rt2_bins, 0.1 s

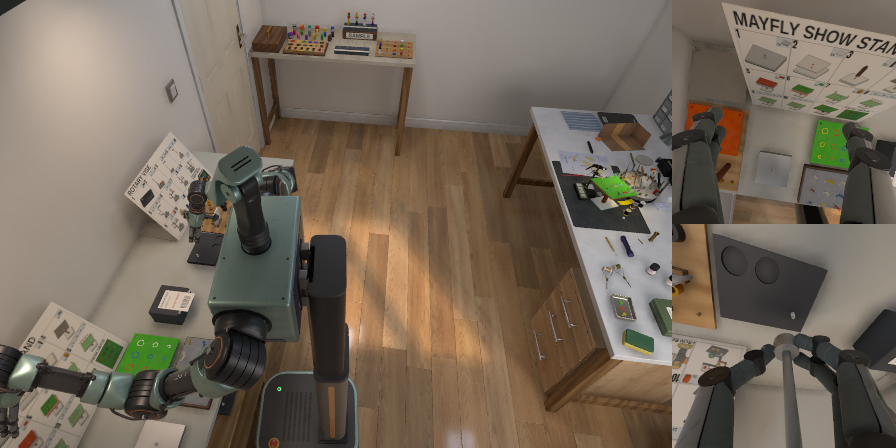R 449 -469 128, 29 8 -95, -18 98 3, 18, tips 0 -17 144, 12 19 146, -12 17 146. L 655 237 324, 29 0 -96, 0 -100 0, 126, tips 0 75 145, 12 -74 147, -12 -74 147. Base. Camera -131 567 1384, 1 -66 -75, -100 -1 0

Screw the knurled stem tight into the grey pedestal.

0 129 131 121 128 128 154 249 128 128 128 128 128 128 128 128 128 128 128 128 128 128 128 0 128 128 128 128 128 128 128 128 128 128 128 128
